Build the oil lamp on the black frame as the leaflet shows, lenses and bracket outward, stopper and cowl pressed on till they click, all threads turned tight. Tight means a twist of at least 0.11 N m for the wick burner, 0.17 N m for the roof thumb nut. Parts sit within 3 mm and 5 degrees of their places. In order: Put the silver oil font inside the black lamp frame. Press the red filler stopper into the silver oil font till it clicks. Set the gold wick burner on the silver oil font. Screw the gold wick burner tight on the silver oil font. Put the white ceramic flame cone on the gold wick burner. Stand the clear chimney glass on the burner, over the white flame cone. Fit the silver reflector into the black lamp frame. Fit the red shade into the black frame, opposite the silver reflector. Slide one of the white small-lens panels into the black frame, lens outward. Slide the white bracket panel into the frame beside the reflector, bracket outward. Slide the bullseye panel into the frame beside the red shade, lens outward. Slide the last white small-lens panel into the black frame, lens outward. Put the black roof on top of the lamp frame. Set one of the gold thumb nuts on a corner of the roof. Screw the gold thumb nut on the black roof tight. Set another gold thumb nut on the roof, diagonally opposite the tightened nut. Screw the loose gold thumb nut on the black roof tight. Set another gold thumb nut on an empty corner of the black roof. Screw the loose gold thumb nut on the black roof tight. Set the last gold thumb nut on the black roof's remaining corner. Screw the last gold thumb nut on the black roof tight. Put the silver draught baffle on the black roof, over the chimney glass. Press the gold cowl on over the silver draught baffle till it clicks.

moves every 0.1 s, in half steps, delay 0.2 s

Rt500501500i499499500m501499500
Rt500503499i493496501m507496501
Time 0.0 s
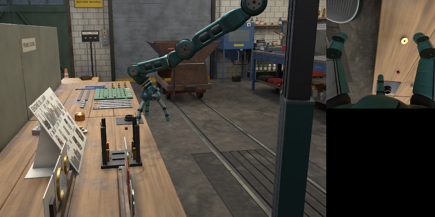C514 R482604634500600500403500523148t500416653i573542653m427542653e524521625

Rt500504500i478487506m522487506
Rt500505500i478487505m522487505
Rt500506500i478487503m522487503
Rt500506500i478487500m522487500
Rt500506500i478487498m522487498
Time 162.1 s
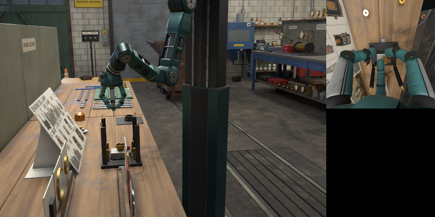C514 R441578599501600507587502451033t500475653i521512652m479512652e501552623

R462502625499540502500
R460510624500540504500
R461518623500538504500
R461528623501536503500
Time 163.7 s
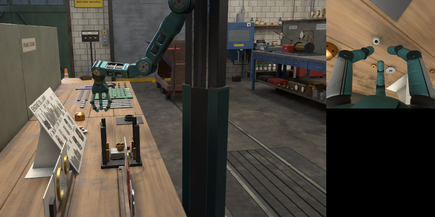C514 R410607692501600500520499402035t500474653i523513653m478513652e475541654

R501500498
R500506500
R500532500
R500558500
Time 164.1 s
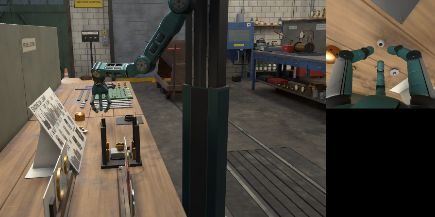C514 R410608693500600500520500402035t500474653i523513653m478513652e475541654

R500564500502500501500
R500556500
R500540500
R503526499
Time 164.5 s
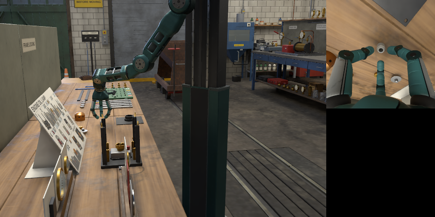C514 R410620693500600500520500402035t500474653i523513653m478513652e471538655

R500510500500500500500
hold
R500500500
hold
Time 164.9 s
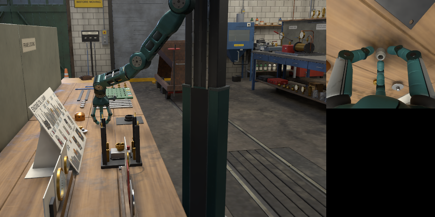C514 R410624693500600500520500402035t500474653i523513653m478513652e469537656

Rt500503500i497499500m502499500
Rt500505500i496497500m504498500
Rt500505500
Rt500505500i495497500m504498500
Rt500505500i495497500m504498500
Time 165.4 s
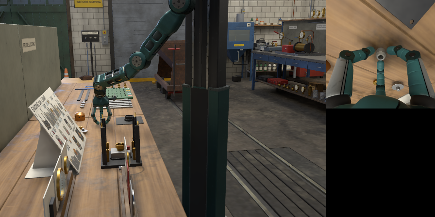C514 R410624693500600501520501402029t500478653i520512653m480512652e469537656

Rt500505500i495497500m504498500
Rt500505500i495497500m504498500
Rt500503498i495497497m504498498
Rt500508495i489494493m510494494
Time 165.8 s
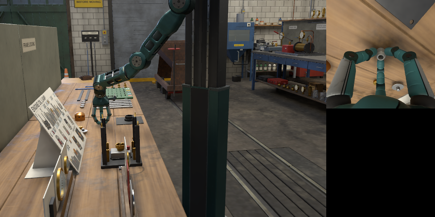C514 R410624693500600501520501402020t500483653i516509654m483510653e469537656

Rt500513493i484491490m516491491
Ri484491491m516491491
Ri484491491
hold
hold
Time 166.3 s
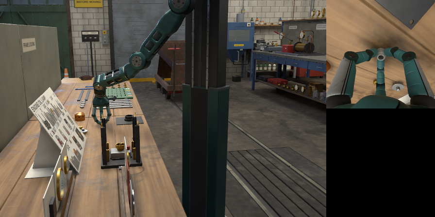C514 R410625693500600501520500402017t500484652i515509652m485509652e469537656

R510484483500498500500
R521468463500494500500
R535464441500490500500
R550468417500484500500
R564474400500480500500
